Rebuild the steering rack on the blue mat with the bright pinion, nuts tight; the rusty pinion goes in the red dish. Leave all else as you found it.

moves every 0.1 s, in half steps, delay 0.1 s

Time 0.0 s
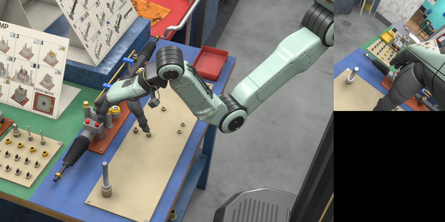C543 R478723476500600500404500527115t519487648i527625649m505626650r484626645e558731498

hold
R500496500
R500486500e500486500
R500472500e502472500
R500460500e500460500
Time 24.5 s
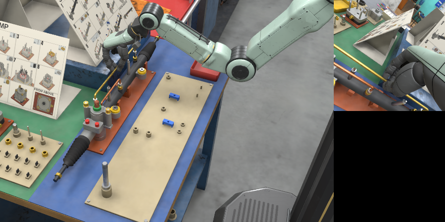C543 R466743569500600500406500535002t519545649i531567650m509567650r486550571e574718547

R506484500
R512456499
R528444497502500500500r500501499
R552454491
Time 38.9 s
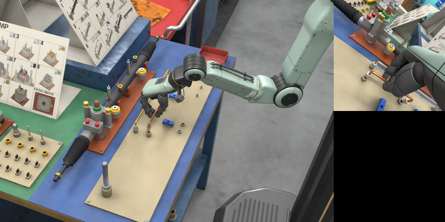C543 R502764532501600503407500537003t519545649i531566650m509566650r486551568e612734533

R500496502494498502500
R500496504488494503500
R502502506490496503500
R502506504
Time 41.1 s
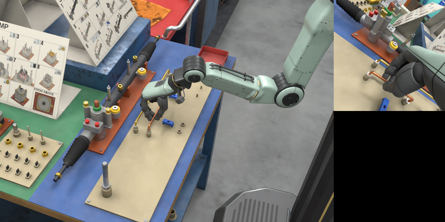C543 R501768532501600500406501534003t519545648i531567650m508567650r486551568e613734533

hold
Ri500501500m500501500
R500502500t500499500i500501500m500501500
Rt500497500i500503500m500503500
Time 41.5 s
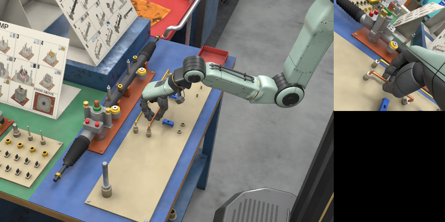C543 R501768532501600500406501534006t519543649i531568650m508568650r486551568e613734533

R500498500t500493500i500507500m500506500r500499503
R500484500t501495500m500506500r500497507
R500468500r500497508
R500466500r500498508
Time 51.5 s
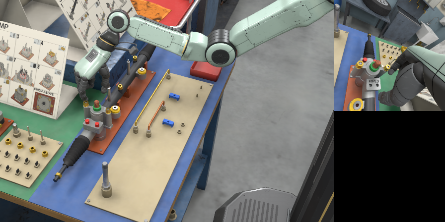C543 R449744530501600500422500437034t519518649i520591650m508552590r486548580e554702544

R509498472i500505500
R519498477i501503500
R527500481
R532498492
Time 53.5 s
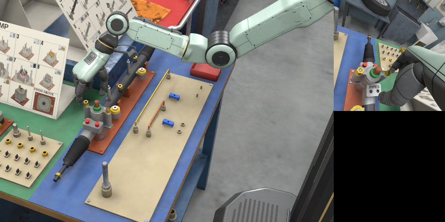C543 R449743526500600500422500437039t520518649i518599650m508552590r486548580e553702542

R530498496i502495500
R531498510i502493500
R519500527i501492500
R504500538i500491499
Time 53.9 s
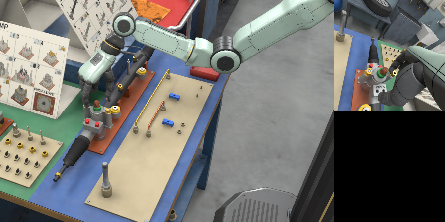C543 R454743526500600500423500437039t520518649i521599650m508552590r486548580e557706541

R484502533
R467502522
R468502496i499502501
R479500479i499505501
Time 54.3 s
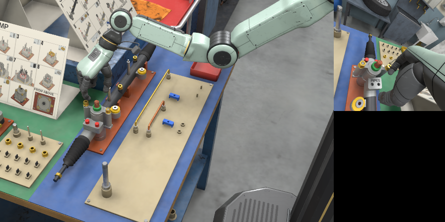C543 R451743531500600500422500437034t519518649i521590649m508552590r486548580e555703544

R495498472i499505501
R508500472i499506500
R519500475
R525500479i501499500
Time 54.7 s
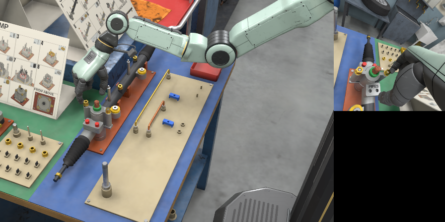C543 R449743527500600500422500438038t519518649i518599650m508552590r486548580e553701542

R530498494i502495500
R531498512i502494500
R520500529i502492500
R504500538i500493500
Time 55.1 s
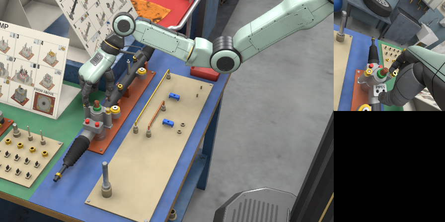C543 R455742525500600500423500437039t520518649i520599650m508552590r486548580e557706541

R484502533i499493500
R467502524i498497500
R468504500i499501500
R477502479i499503500
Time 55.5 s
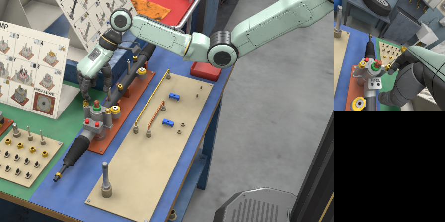C543 R451743531500600500423500437034t519518649i520590650m508552590r486548580e555703544

R492498470i499503500
R508498472i499505500
R519498475i500504500
R527498479i501500500
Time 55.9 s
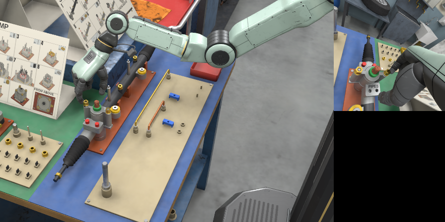C543 R449743527500600500422500438038t519518649i518598650m508552590r486548580e553701542

R532498492i502496500
R531498512i502495500
R518500529i501495500
R502502536i500496500
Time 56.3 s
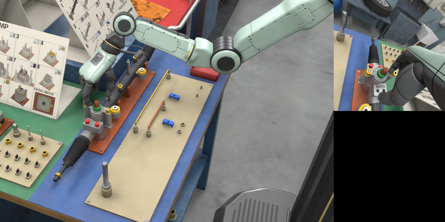C543 R455742526500600500422500437037t520518649i520595650m508552590r486548580e557706541

R481504529
R469504514i499500500
R470500494i499502500
R479500479
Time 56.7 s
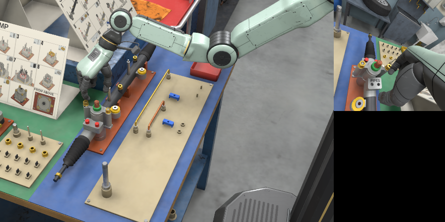C543 R451743531501600500422500437035t519518649i520592650m508552590r486548580e555703544

R493498474i500503500
R505500474i500503500
R503504476
R495508482i501498500
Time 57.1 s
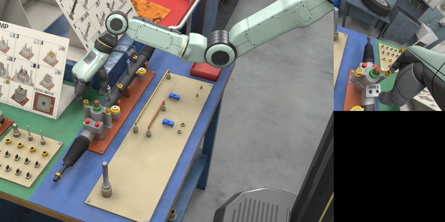C543 R449743526500600500422500437038t519518649i519597650m508552590r486548580e553701542

R494506492i501498500
R496502498
Ri500499500
hold
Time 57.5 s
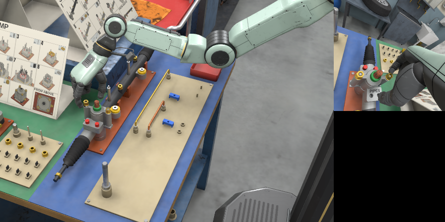C543 R448744524500600500422500437037t520518649i520595650m508552590r486548580e552701541

R500498500500498500500t500501500i500499500
R492496494500490500500t500505500i500495500
R483494489500482500500t500508500i500492500
R481494487500480500500t500511500i500489500
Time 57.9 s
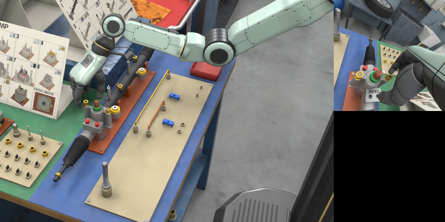C543 R446743523500600500426500433033t520520649i519593650m508552590r486548580e551699541

R485496489500482500500t500506500i500493500
R492496492500488500500t500503499m500500499r500500499
Rt500499500
Rt500502500i500496500
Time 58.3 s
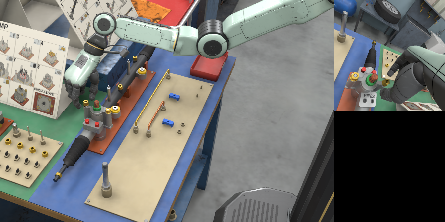C543 R444743521501600500434501425021t519528649i520585650m508552589r486548580e545691541

Rt500501500i500498500
Rt500501500i500499500m500500501r500500501
Rt500503500i500497500
Rt500506500i501494500
Rt500510500i501490500
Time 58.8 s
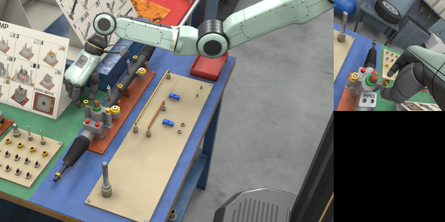C543 R444743521501600500434501425019t520529649i520583650m508552589r486548580e545691541

Rt500511500i501489500
Rt500502499i500498499r500500499
Rt500506498i501493498m500500498r500500498
Rt501510497i502489497m500499496r500500496
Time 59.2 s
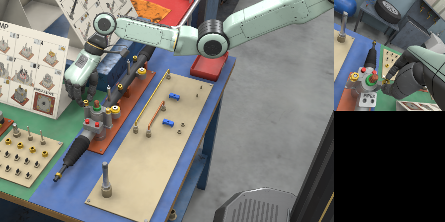C543 R444743521501600500434501425004t520539649i521572650m508552590r486548580e545691541

Rt501513497i502488497
R500486500t501511497m500500496r500500496
R502474502m500500496r500500497
R500478502m500500496r500500497
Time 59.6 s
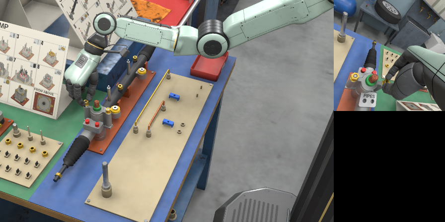C543 R444742521501600500434501425000t519541648i522570650m508551586r486548576e545691541

R500492500m500500496r500501497
hold
Rm500500496r500501497
R502498500
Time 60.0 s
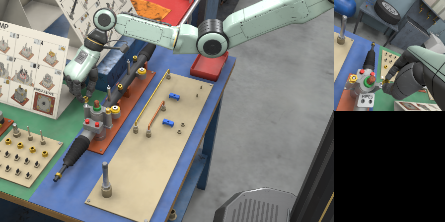C543 R444739522500600500434501425001t519541648i522570650m508552581r486549572e545691541

R508478498t502510497i501489496m500501497r500501497
R518458493
R539462484498498500500
R563480475498494500500t502511497i502490497m500501498r500501498
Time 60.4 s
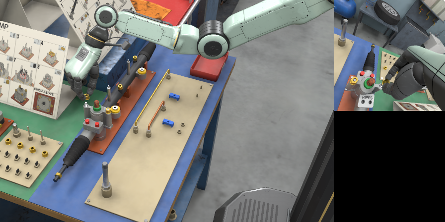C543 R445734521500600500434500425001t519541648i522570649m508553577r486550569e546692541

R582502466498492498500
R590518461498492498500
R590532463498494498500
R586540465496494498500
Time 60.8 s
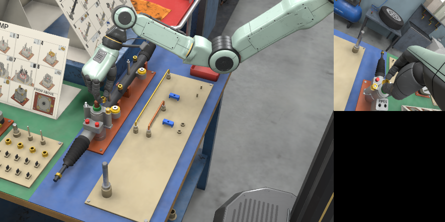C543 R462733514500600499437499422002t520541648i522570650m508554576r486551567e557706538

R571560470498494498500
R551582479498494498500
R531598486
R520604491
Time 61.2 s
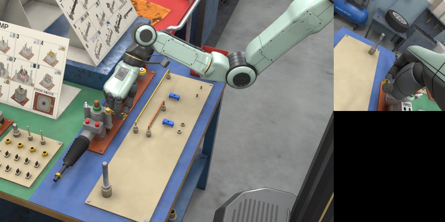C543 R477746507500600497441498420002t520541648i522570650m508554576r486551567e572718536

R512602495500500498500
R508600498
R504584500
R502560500
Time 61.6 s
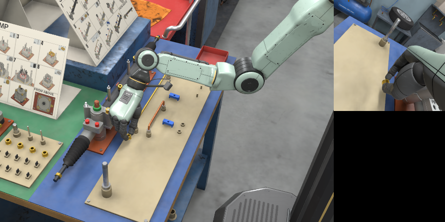C543 R480769506502600497441498419001t520541648i522570650m508554576r486551567e578722535

R500530500500500502500
R500510500
hold
hold
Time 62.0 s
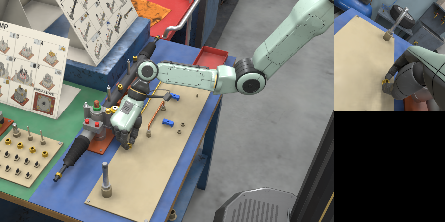C543 R480777506501600497441498419001t520541648i522570650m508554576r486551567e579723535

Rt502506499i501493498
R500502500t500501500i500499500
Rt500499500i500501500
hold
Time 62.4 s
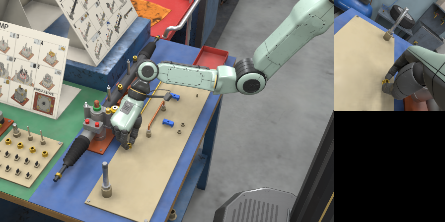C543 R480777506501600497441498419002t520541648i522571650m508554576r486551567e579723535

Rt500499500i500501500
Ri500501500
Rt500496500i499504500
R500494500t500491500i499509500m500500502r500498505
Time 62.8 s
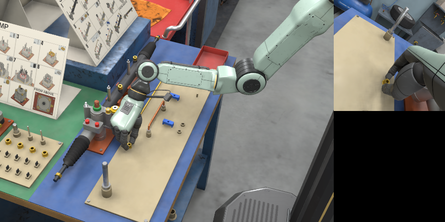C543 R480777506501600497441498419005t519539648i522572650m508554576r486551567e579723535

R500470500t500488500i498512500m500499509r500497507
R500442500t500488500i498512500m500499507r500498510
R500416500t500488500i499512500m500500507
R498404502t500490500i499510500m500501504r500500505
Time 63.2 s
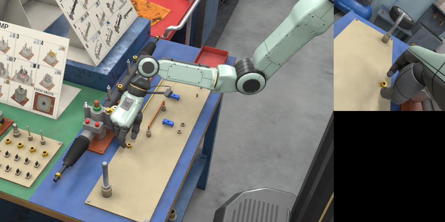C543 R480771506501600497441498419021t519528648i520584650m508553582r486548574e579723535

R492406506500502500500m500500506r500500503
R485412511500508498500
R473424519502514498500
R463434528502520500500
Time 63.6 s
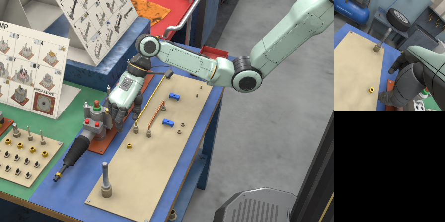C543 R479750507500600497439498421036t519519648i519594650m508553588r486548579e575720535

R460440530502522500500
R460442530502520500500
R465452526502518500500
R473470521504516500500
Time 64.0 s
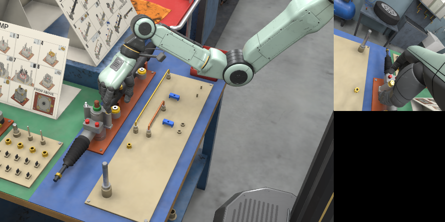C543 R470737514500600498427499431036t519518648i519594650m508553589r486549580e567715537

R485510511
R494544504
R500556500
R500546500500502502500
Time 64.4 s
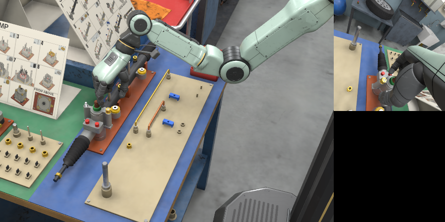C543 R467738517501600500423501437036t519518648i519594650m508553589r486549580e566713537

R502528500
R502510500
hold
hold
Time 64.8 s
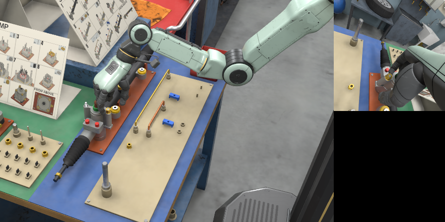C543 R467744517500600500422500437036t519518648i519594650m508553589r486549580e568715537

R506498508
R517496511
R520498505
R522502497
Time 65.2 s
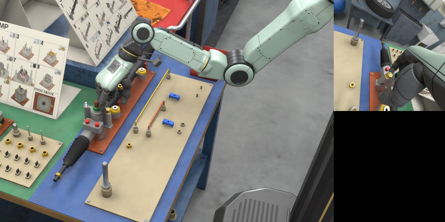C543 R468744518500600500422500437039t519518648i519599650m508553589r486549580e569716537

R528502501i501494500
R529500511i501493500
R519500527i501490499
R504500540i500489499
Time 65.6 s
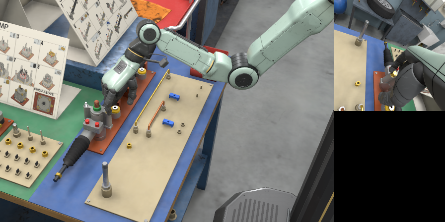C543 R474744518500600500422500437038t519518648i520597650m508553589r486549580e573719537

R482500535
R465498520i499499500
R468498496i500503500
R479498477500500500500i500504500
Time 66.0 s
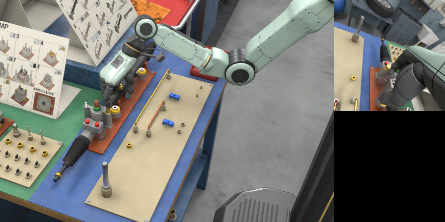C543 R470744524500600500422500437035t519518648i520591649m508553589r486549580e571717540

R495498472
R509500474i500504501
R519502475
R527504479
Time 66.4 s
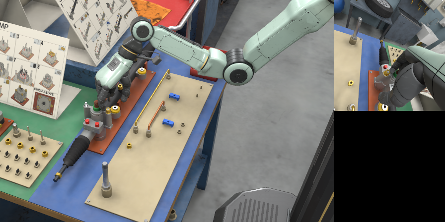C543 R468743520500600500422500438038t519518648i518598650m508553589r486549580e569716538

R532502492
R531500510i502493500
R520500529i502492500
R504500538i501491500
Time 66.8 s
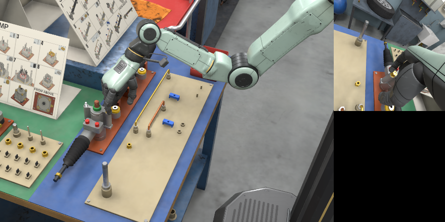C543 R474744518500600500422500437039t519518648i520600650m508553589r486549580e573719537

R484500533i499493500
R465498522
R468498496i499501500
R479498477i499503500
